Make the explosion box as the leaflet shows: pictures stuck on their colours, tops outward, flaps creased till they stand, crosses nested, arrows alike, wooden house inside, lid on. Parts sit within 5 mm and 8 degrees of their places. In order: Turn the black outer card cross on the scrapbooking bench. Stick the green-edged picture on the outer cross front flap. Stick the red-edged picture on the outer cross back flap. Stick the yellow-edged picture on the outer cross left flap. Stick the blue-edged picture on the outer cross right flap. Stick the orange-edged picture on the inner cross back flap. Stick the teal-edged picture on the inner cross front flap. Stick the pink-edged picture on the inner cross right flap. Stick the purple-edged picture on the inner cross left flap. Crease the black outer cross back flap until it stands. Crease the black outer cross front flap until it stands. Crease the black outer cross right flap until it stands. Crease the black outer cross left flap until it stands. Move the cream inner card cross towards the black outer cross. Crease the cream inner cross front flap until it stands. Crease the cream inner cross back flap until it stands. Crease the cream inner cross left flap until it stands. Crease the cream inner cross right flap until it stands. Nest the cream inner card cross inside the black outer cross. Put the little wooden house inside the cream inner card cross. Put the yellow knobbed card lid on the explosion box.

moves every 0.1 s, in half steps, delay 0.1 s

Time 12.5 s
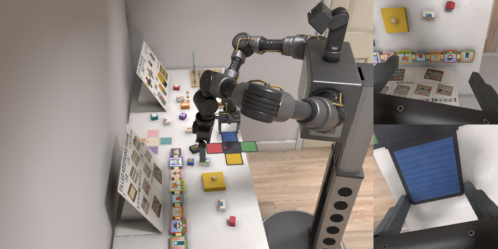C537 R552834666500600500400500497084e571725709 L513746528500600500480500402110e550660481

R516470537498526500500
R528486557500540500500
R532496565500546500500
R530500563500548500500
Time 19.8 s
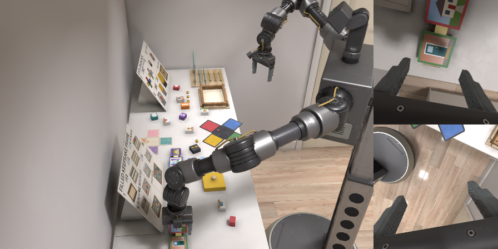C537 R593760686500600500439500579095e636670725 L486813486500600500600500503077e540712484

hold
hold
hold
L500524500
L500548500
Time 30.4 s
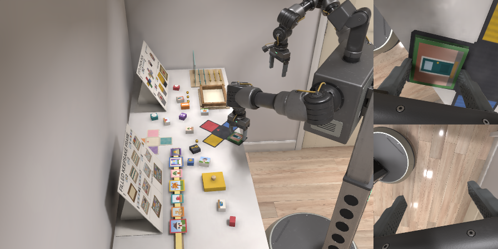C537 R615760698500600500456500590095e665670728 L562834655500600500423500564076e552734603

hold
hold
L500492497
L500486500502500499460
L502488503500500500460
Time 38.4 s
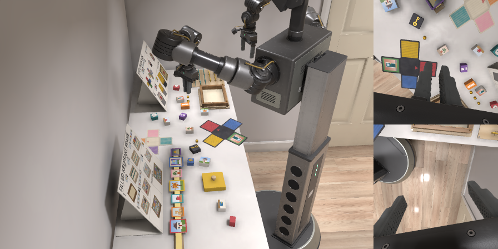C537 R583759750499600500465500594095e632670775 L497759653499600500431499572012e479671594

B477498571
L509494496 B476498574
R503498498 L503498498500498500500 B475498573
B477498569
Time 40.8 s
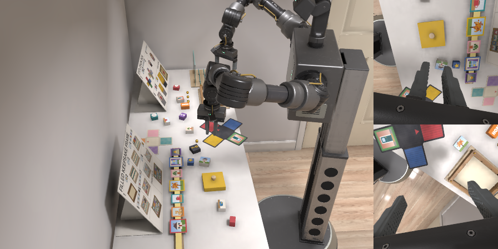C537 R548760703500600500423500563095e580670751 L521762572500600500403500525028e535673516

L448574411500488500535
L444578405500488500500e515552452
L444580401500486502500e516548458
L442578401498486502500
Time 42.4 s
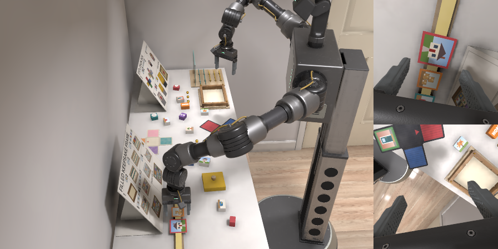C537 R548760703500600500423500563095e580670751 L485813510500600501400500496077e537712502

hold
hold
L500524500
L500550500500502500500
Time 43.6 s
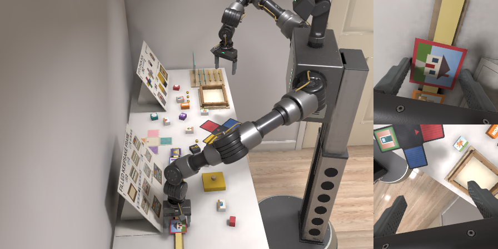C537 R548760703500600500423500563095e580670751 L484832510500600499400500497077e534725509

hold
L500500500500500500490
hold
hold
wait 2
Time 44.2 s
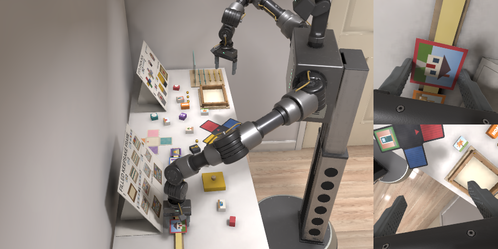C537 R548760703500600500423500563095e580670751 L485832510500600499400500497070e534725509

L500502500
L500504500
L500506500
L500506500
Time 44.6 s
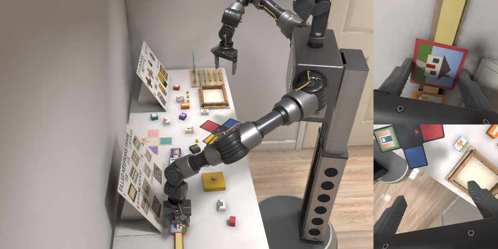C537 R548760703500600500423500563095e580670751 L485832510500600499400500497070e534725509

hold
L500502500
L500502500500500500490
L500502500500500500490
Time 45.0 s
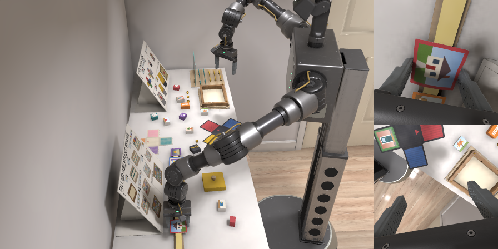C537 R548760703500600500423500563095e580670751 L485833510500600499400500497069e534726509

hold
hold
L500492500500500500495
hold
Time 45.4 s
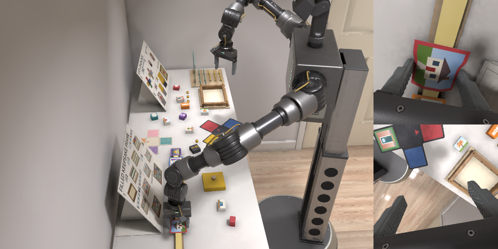C537 R547760703500600500423500563095e580670751 L485834510501600500400501497066e534726510

L500492500
hold
hold
hold
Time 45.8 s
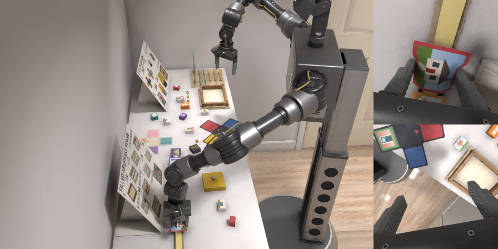C537 R548760703500600500423500563095e580670751 L485833510500600500400500497061e534726510

hold
hold
L500474500500500500506
L500448502
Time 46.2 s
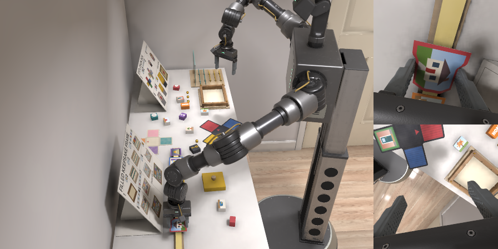C537 R548760703500600500423500563095e580670751 L485833510500600500400500497061e534726510

L503420514
L507406533500502500500
L512424573500506500500
L518458613500510500500
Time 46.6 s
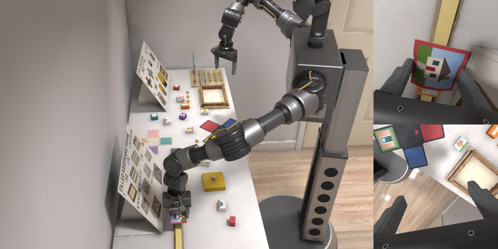C537 R548760703500600500423500563095e580670751 L485821512500600500400500497067e536715504

L523486636500512498500e477488537
L522496640500512498500e468494553
L521500638502512498500e465498562
L524500640502512500500
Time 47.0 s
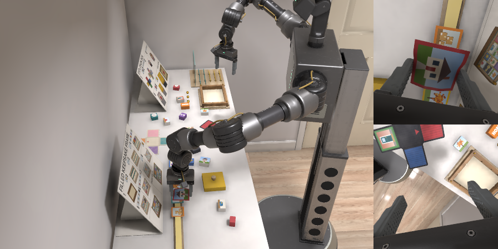C537 R548760703500600500423500563095e580670751 L488813535500600499400500504067e532712510

L523498638500512500500
L524500640500514500500
L524500640502514500500
L523500638502512500500e471504602
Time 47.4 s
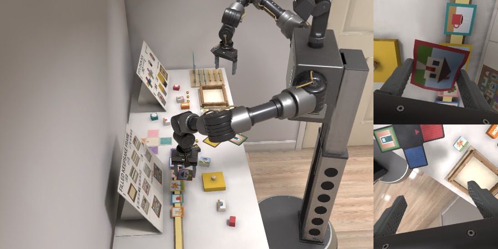C537 R548760703500600500423500563095e580670751 L493813567500600499401500514067e525713526

L523500636500512500500
L521500638500512500500
L523500638500512500500
L524498640500512500500
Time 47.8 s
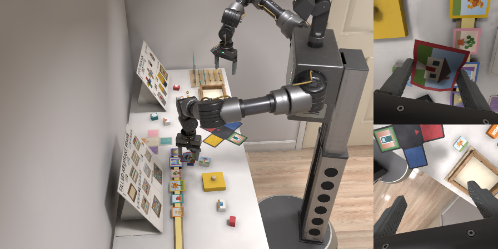C537 R548760703500600500423500563095e580670751 L497813593500600500402500522067e520715548

L521498638500512500500
L523500634500512500500e517504627
L521500624502510502500e521502618
L517500609502508502500
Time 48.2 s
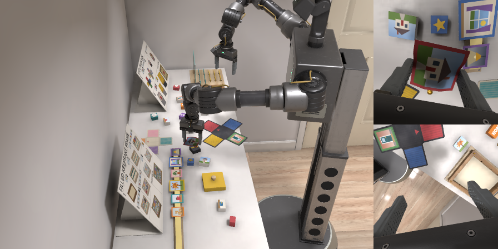C537 R548760703500600500423500563095e580670751 L502813625500600499405501531067e521717574

L514500581500508500500
L511498555500506500500
L503498528
hold
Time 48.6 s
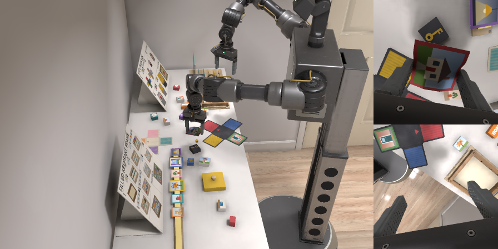C537 R548760703500600500423500563095e580670751 L506813643500600499407501536067e526718592

L500500500
hold
hold
L500500500
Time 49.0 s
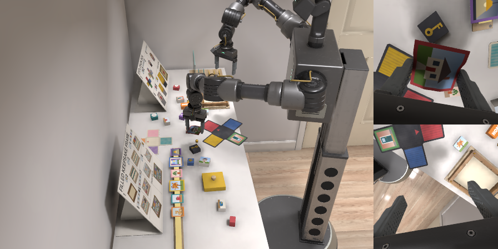C537 R548760703500600500423500563095e580670751 L506813644500600500407500537067e527718593

B499500493
B496500478
R502500502 B493500460
L505498505 B491500446
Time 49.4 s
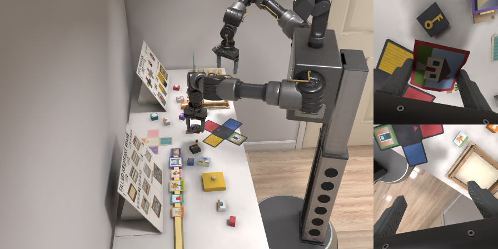C537 R552760706500600500425500567095e584670752 L507814649500600500409500540067e526718596

R508498506 L506496507 B489501437
B488501436
B489501440
B491500449
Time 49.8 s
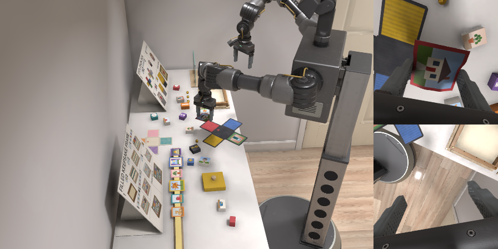C537 R576760722500600499439500579095e614670760 L521813674500600500418500557067e529718617

B494500463
L496502497 B497500481
R495502498 L496502497
L495502496
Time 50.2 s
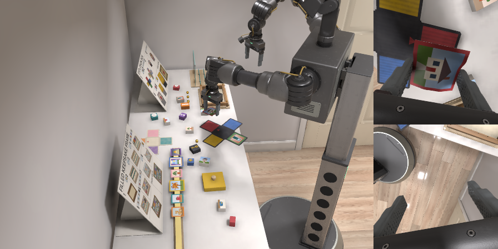C537 R588760727499600500447500585095e633670761 L529813684500600500423500564067e533718629

R495500496
hold
hold
hold
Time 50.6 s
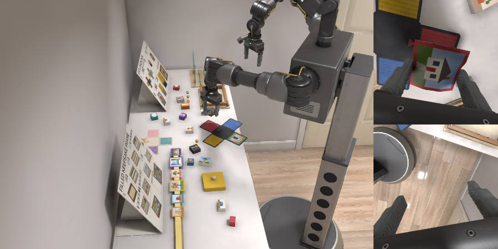C537 R587760726500600500447500585095e633670761 L528813684500600500423500564067e532718629

hold
hold
hold
hold
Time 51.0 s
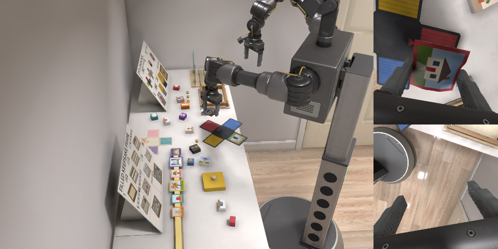C537 R587760726500600500447500585095e633670761 L528813684500600500423500564067e532718629

hold
L502500496
L503500494
hold
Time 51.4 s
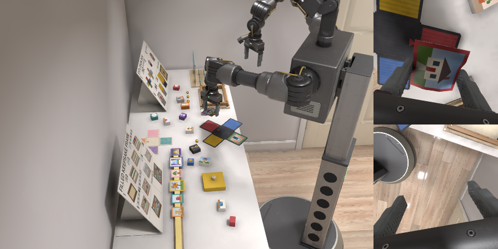C537 R587760726500600500447500585095e633670761 L529813683500600500423500564067e532718628

hold
hold
hold
L498518501
L498538501
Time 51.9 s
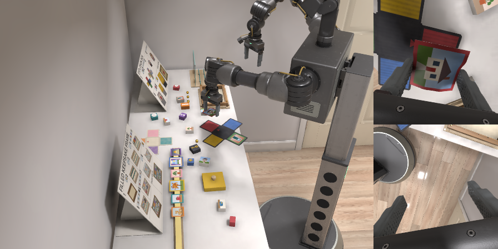C537 R587760726500600500447500585095e633670761 L529813683500600500423500564067e531718628

L499556503
L498562504
L499560503
L500554500
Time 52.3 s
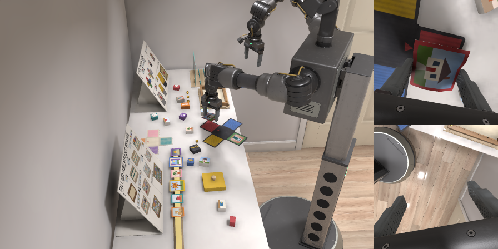C537 R587760726500600500447500585095e633670761 L528823684500600500423500564067e535725630

L500546500
L499536498501500502510
L498520501
L500506500
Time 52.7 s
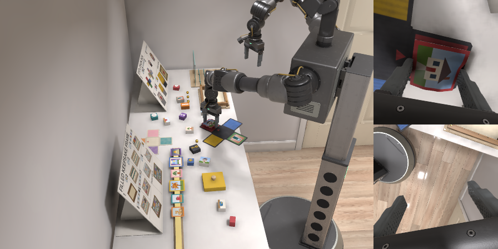C537 R587760726500600500447500585095e633670761 L528833684500600500423500564067e539732632

L500498500500500500500
hold
L500492500
L500486500500500500460
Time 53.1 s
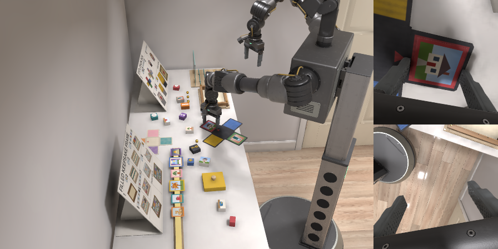C537 R587760726500600500447500585095e633670761 L528834684500600500423500564077e540733632

L502488503500500500460
L506494506500500500460
L505500504500500500460
L503500501500500500467
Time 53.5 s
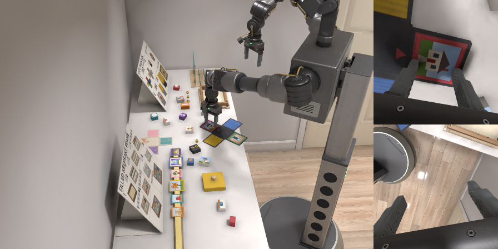C537 R587760726500600500447500585095e633670761 L529832684500600500423500564053e539732632

hold
hold
hold
L500500500
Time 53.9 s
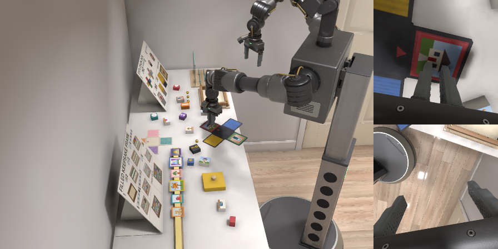C537 R587760726500600500447500585095e633670761 L529832684500600500423500564013e539732632

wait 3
L500506500
L500512500
L500514500
L500510500
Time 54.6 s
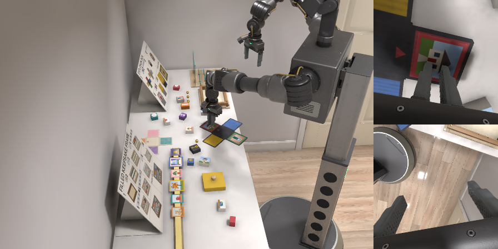C537 R587760726500600500447500585095e633670761 L529833684500600500423500564013e540733633

hold
hold
L498498497
L493492492
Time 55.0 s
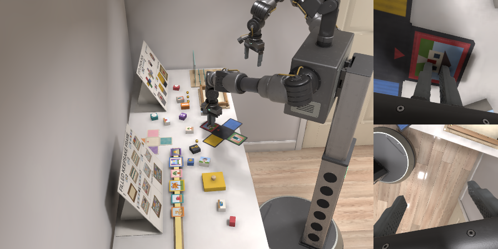C537 R587760726500600500447500585095e633670761 L529834685500600500423500564013e541733633

L482492480
L477496472
L483504478
L492510491
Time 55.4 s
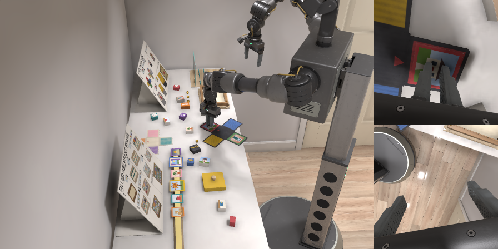C537 R587760726500600500447500585095e633670761 L527833682500600500423500564013e537732629

L500510500
hold
L503504501
hold
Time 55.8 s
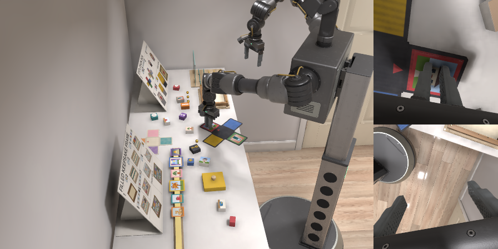C537 R587760726500600500447500585095e633670761 L525834680500600500423500564013e536733629

hold
L500480500
L501450497500502500500
L494416490500506500500e459432477
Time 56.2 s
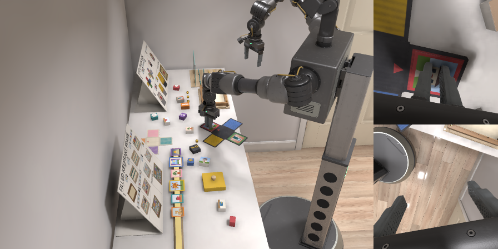C537 R587760726500600500447500585095e633670761 L525833680500600500423500564013e536732628

L489400472500516500540
L474420430500540500540
L459456392499564498540
L451482369499578498540
